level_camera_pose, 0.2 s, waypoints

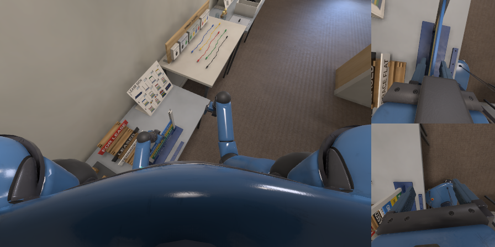R 184 735 416, -2 99 14, 94 7 -32, 94. L -177 835 297, 20 90 38, 88 0 -48, 36. Base. Camera 1039, 0 90 43, 100 0 0
R546684354498599514594507468094 L456709324520590538588500452036 B500500500

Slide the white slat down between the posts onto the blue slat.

L455703324520591538588500452036
